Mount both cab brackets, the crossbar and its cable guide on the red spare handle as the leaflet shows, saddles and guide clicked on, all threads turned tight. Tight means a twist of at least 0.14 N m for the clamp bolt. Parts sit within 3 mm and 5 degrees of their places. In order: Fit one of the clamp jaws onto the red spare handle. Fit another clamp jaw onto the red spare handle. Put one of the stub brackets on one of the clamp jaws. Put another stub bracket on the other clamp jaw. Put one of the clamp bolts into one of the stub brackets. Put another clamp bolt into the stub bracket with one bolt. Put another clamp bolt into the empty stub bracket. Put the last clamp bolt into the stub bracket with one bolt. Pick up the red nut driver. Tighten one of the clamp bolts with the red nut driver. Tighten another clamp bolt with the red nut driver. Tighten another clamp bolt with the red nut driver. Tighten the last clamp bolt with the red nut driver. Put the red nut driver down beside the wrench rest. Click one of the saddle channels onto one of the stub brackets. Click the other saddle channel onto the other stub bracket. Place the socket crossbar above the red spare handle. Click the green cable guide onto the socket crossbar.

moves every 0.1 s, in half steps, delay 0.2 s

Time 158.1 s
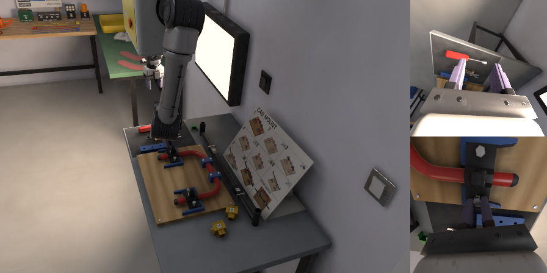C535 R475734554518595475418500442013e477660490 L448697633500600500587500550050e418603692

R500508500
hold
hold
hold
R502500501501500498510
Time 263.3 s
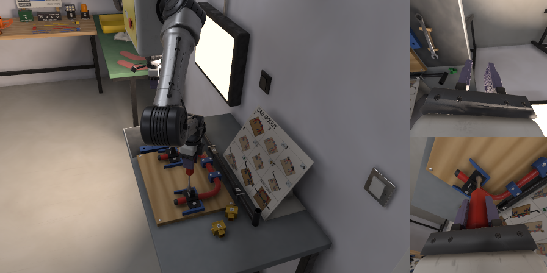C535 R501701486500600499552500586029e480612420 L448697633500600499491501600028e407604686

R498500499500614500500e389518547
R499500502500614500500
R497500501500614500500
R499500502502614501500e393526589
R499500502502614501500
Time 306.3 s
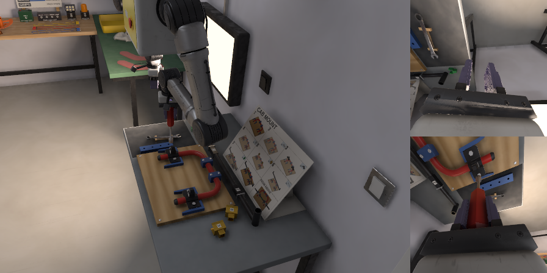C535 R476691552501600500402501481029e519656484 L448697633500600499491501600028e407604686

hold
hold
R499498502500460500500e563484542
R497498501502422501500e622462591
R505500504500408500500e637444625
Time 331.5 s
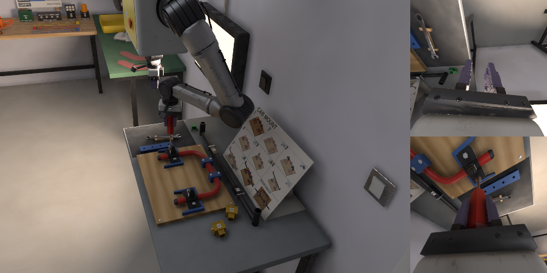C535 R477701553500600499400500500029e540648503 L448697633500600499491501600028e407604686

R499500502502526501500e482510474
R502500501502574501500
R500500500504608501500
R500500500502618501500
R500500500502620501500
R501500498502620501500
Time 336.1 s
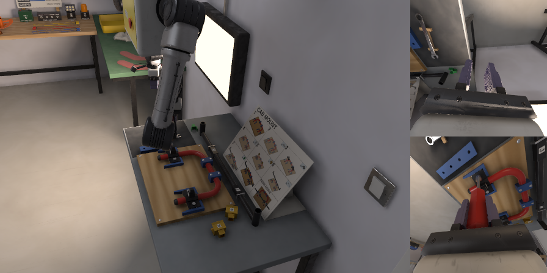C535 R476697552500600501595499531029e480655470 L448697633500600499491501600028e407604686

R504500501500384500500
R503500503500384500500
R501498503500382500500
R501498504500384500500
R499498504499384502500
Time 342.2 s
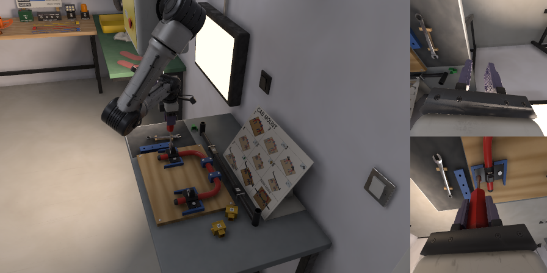C535 R476698552501600501564500423029e452648474 L448697633500600499491501600028e407604686

R504500501500384500500e611530483
R502500501500384500500
R503500499500382500500
R502500501500382500500
R503498503500384500500
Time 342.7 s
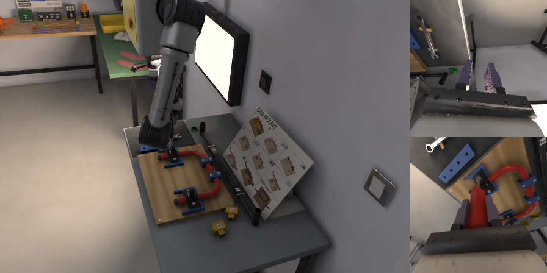C535 R477698552500600500598499522029e480655470 L448697633500600499491501600028e407604686

R501498503500384500500
R501500503500384500500
R501500503500384500500
R501498503500384500500
R501498504500384500500
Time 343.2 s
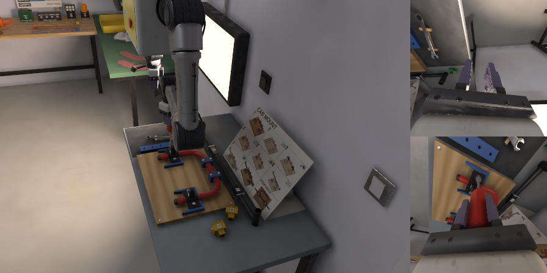C535 R477698552501600501536499593029e506657475 L448697633500600499491501600028e407604686

R501500504500382500500
R499500504500382500500
R499498504500384500500
R497498503498384499500
R497498503498382499500
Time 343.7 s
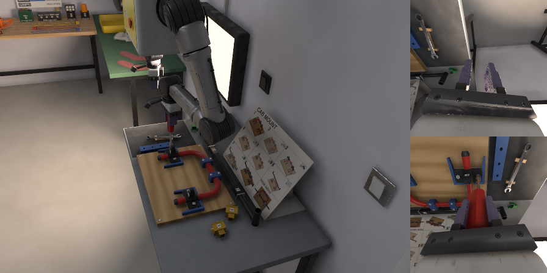C535 R477698552501600501427500568029e529653489 L448697633500600499491501600028e407604686

R497500501499392502500
R500500500499432502500
hold
hold
R499498502
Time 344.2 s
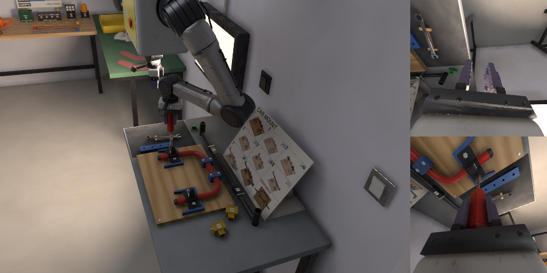C535 R477698552500600500400500500029e542647503 L448697633500600499491501600028e407604686

hold
hold
R498512499500500500500
R498524499
R500520500
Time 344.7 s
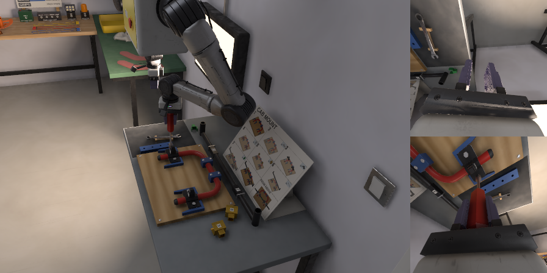C535 R477699553500600500400500500029e542647503 L448697633500600499491501600028e407604686

hold
hold
hold
R500498500502548501500e471518462
R500498500502596501500
R500498500502614501500
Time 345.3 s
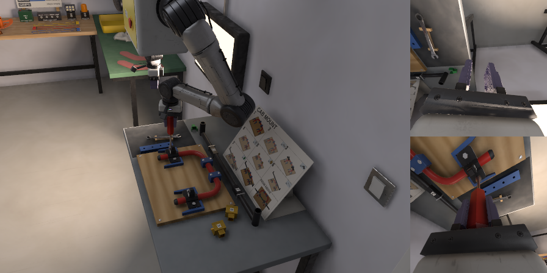C535 R477701553500600500401500513029e539649500 L448697633500600499491501600028e407604686

R501500503500614500500
R502500501500616500500
R500500500502616501500
R501500498502614501500
R500500500502614501500
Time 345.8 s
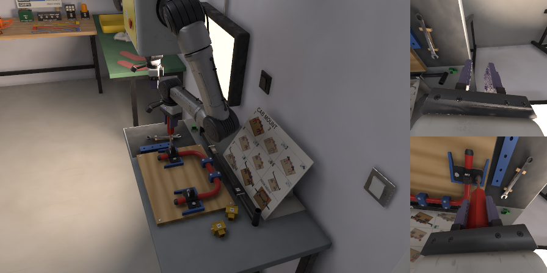C535 R477701552500600500454500589029e520656483 L448697633500600499491501600028e407604686

R500498500502614501500
R498498499502614501500
R498498499500616500500
R497500501500614500500
R497500501502614501500
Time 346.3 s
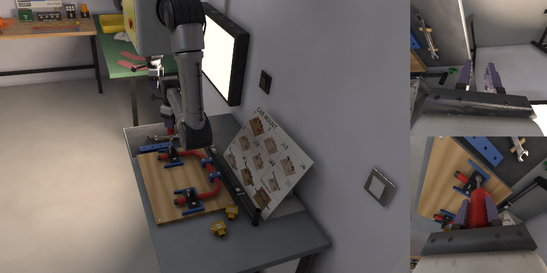C535 R477701552500600500556500583029e497657472 L448697633500600499491501600028e407604686

R498500499502616501500
R497498501502616501500
R499498502500614500500
R499498504500614500500
R499498504502614501500
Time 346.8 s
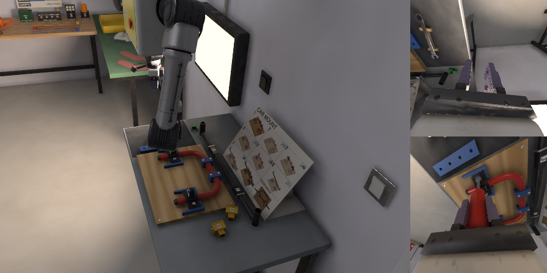C535 R476701551500600500598500479029e470654470 L448697633500600499491501600028e407604686

R499498504502614501500
R501498504502606501500
R501500503502568501500
hold
hold
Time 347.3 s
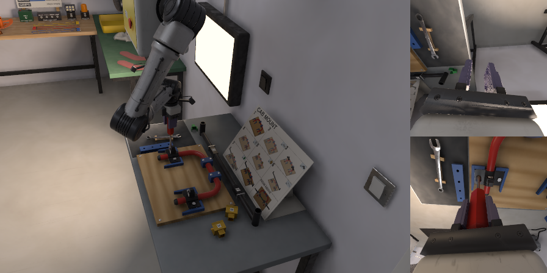C535 R476701552500600499544500410029e446646477 L448697633500600499491501600028e407604686

R499498502
R499498502501500498500
hold
R501492503
R501480503
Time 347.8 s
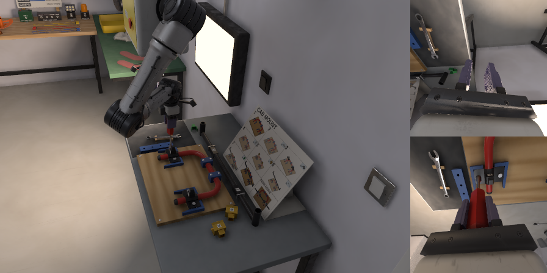C535 R476701552500600500541500409029e446646477 L448697633500600499491501600028e407604686

R499478502502494501500
R500488500500484500500
R501498498500458500500
R501500498500422500500
R501500496500396500500
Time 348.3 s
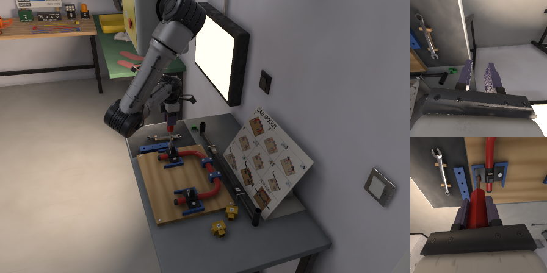C535 R476698552500600500554500416029e449647475 L448697633500600499491501600028e407604686

R503500499500388500500e605532475
R503500499500388500500
R503500499500388500500
R503500499500388500500
R502500501500388500500
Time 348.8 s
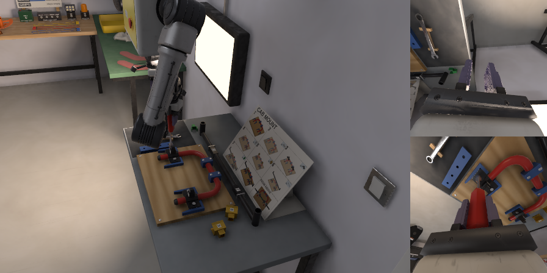C535 R477698552500600500600500501029e475654470 L448697633500600499491501600028e407604686

R501498503499388502500
R502498501499388502500
R501500503500388500500
R501500503500388500500
R501500503500388500500
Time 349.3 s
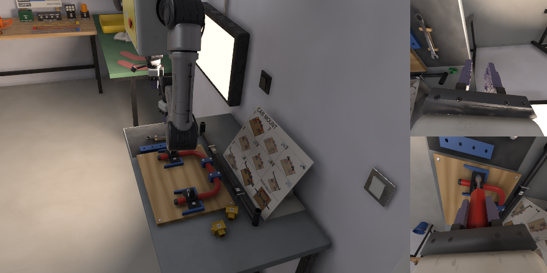C535 R477698552500600500557500582029e500657474 L448697633500600499491501600028e407604686

R501498503500388500500
R499498502500388500500
R499500504500388500500
R499500504499388502500
R499498504499388502500
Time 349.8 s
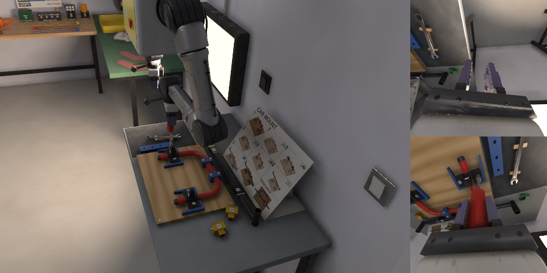C535 R477698552501600500457500591029e523655485 L448697633500600499491501600028e407604686

R499498502500388500500
R497498501500388500500
R497500501500412500500
R499500502499458502500
R498498499499490502500
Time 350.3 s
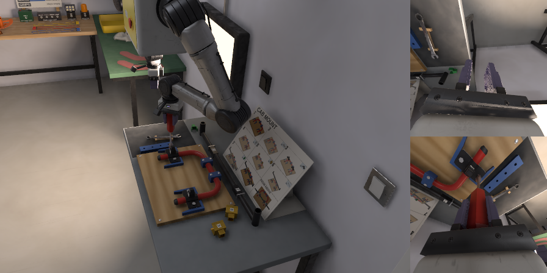C535 R477698553501600500400501504029e541648502 L448697633500600500491500600028e407604686

hold
hold
R501512503
R501524503
R500518500
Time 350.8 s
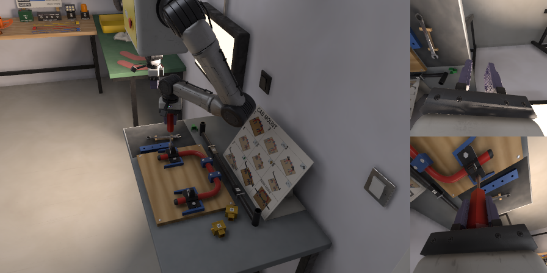C535 R477699553500600500400500500029e542647503 L448697633500600499491501600028e407604686

hold
hold
hold
R499500502502548501500
R502500501502596501500e444528433
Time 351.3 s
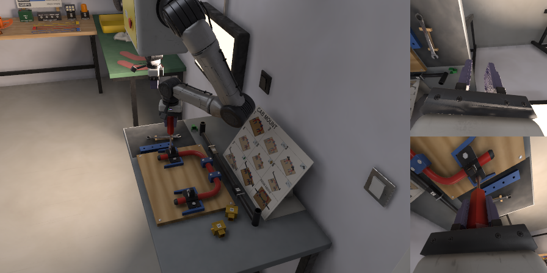C535 R477701553500600500400500500029e541648503 L448697633500600499491501600028e407604686

R500500500503614499500
R500500500502616501500
R502500501500614500500
R500500500502614501500
R500500500502616501500
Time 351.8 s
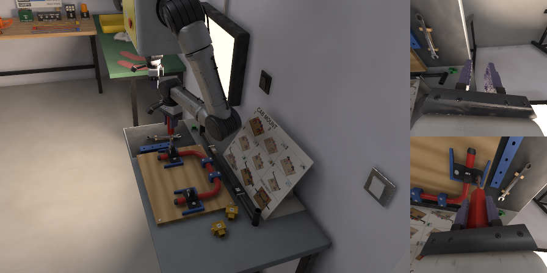C535 R477701552500600500454500589029e524655486 L448697633500600499491501600028e407604686

R500498500502616501500
R500498500502614501500
R498498499502614501500
R498500499502614501500
R498500499500614500500
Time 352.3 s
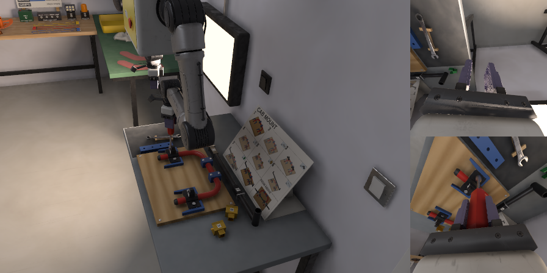C535 R477701552500600500557500582029e502657474 L448697633500600499491501600028e407604686

R497500501500614500500
R497498501502614501500
R497498501502614501500
R499498502502614501500
R499498502500614500500
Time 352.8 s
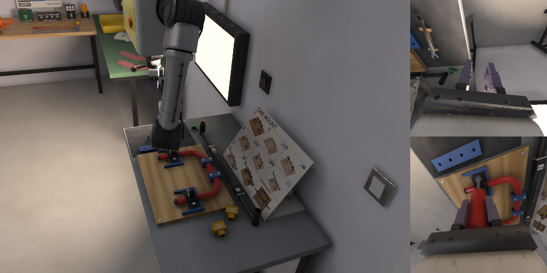C535 R476701551500600500599500490029e475655470 L448697633500600499491501600028e407604686

R499498504502616501500
R501500504502614501500
R501500504502606501500
R501498503500566500500
hold
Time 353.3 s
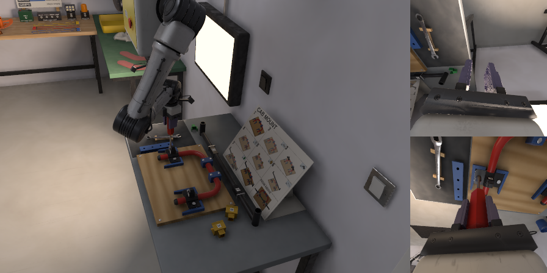C535 R476702552500600500550500413029e448647476 L448697633500600499491501600028e407604686

R502498501502502501500
hold
R499496502501500498500
R499486502
R500478500
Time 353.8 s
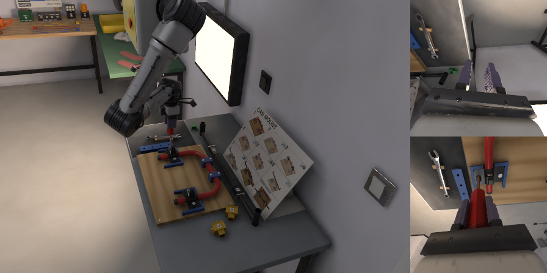C535 R476701552500600499541500409029e445646477 L448697633500600499491501600028e407604686

R502482501502490501500
R500494500500474500500
R500500500500438500500
R501500498500406500500e588534468
R503500497500390500500
